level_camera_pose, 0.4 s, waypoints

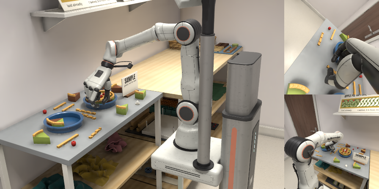R -232 634 1536, -8 99 11, -57 4 -82, 11, tips 24 44 155, 25 90 157, 9 62 105, -14 57 94, -31 55 85. Base. Camera 1564, -1 35 94, 100 4 0
R442658634492599511443504418011t500500500i500500500m500500500r500500500l500500500 B500500500

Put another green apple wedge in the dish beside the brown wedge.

R465660645503600505452506413011
